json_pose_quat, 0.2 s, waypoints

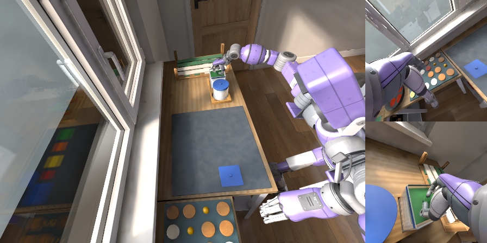R 431 -682 111, 3 -2 -100, 75 -66 4, 9, tips 18 30 107, 18 62 107, 7 45 63, -10 44 56. L 407 271 338, 0 0 -100, -100 0 0, 96, tips 15 12 123, 21 -106 124, 4 -106 125, -13 -107 122. Base. Camera 626 380 915, 8 -63 -77, -99 5 -13
{"right": {"position": [0.431, -0.682, 0.111], "rotation": [0.016, 0.910, 0.415, 0.010], "gripper": 0.009, "thumb": [0.018, 0.030, 0.107], "index": [0.018, 0.062, 0.107], "middle": [0.007, 0.045, 0.063], "ring": [-0.010, 0.044, 0.056]}, "left": {"position": [0.407, 0.271, 0.338], "rotation": [0.000, 0.708, -0.706, 0.000], "gripper": 0.096, "thumb": [0.015, 0.012, 0.123], "index": [0.021, -0.106, 0.124], "middle": [0.004, -0.106, 0.125], "ring": [-0.013, -0.107, 0.122]}, "base": [0.000, 0.000, 0.000]}

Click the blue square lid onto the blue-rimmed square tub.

{"right": {"position": [0.434, -0.655, 0.128], "rotation": [0.016, 0.910, 0.414, 0.009], "gripper": 0.008, "index": [0.018, 0.063, 0.107], "middle": [0.007, 0.043, 0.070], "ring": [-0.010, 0.041, 0.062]}}
